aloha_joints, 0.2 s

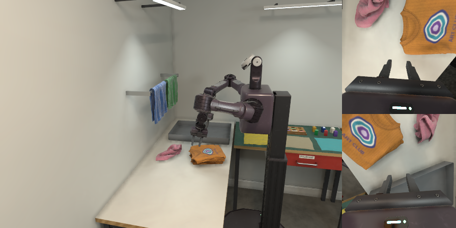R joints 112 61 -114 128 -76 -5 -100, 413 -235 998, 18 -1 -98, 95 -26 18, 40. L joints 108 28 -112 120 -70 -6 107, 424 75 980, 22 -1 -98, -94 -29 -21, 40. Torso joints 774. Base. Camera 160 1634 1713, 26 -92 -31, -97 -26 -4
[1.885, 0.482, -1.962, 2.090, -1.214, -0.101, 1.864, 0.37, 1.949, 1.068, -1.988, 2.235, -1.324, -0.084, -1.741, 0.36, 0.774, 0.000, 0.000, 0.000]

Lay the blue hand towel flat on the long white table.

[1.889, 0.483, -1.965, 2.089, -1.212, -0.111, 1.855, 0.37, 1.967, 1.041, -2.009, 2.223, -1.307, -0.080, -1.580, 0.36, 0.775, 0.000, 0.000, 0.000]
